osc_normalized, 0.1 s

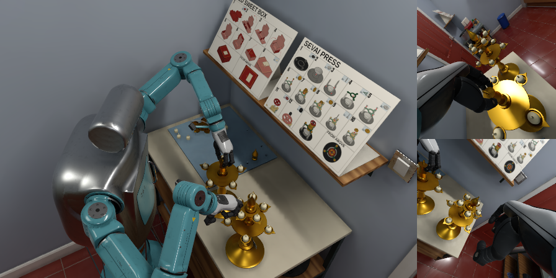R 428 -203 418, 0 0 -100, 90 44 0, 31, tips 16 15 107, 16 78 107, 6 43 74. L 421 136 301, 0 1 -100, -63 78 1, 24, tips 16 -27 124, 24 -66 126, 7 -67 125. Base. Camera 420 -787 1347, -4 70 -71, 100 5 -1

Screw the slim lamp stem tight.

[0.000, 0.000, 0.000, 0.000, 0.000, 0.000, 0.37, 0.000, 0.000, 0.000, 0.000, 0.000, 0.000, 0.000, 0.000, 0.000, 0.000, 0.000, 0.000, -0.002, 0.002, -0.251, 0.81, 0.000, 0.000, 0.000, 0.000, 0.000, 0.000, 0.000, 0.000, 0.000, 0.000, 0.000, 0.000]
